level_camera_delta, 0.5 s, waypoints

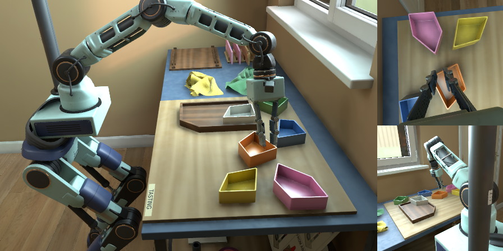R 213 544 861, 6 96 -28, -98 -1 -22, 22. Base. Camera 642, -2 49 87, 100 5 0

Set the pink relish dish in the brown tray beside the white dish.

R501512333478483492500 B500500500
